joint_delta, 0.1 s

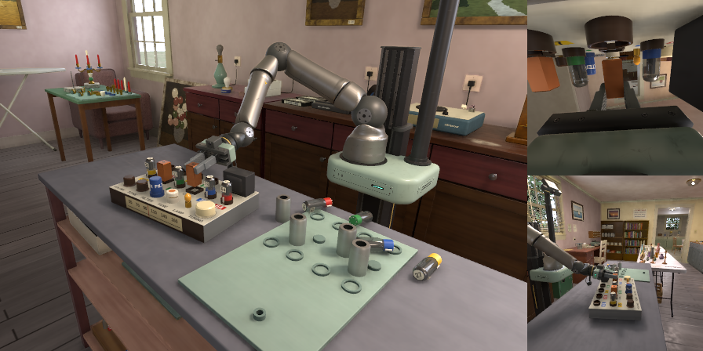R joints 78 61 58 119 137 32 155, 624 -194 123, 96 18 -21, -18 98 0, 28. Torso joints 477. Base. Camera 1120 555 460, -67 -65 -37, -70 71 2

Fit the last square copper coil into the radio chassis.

R499504497499498502498472 B500500500
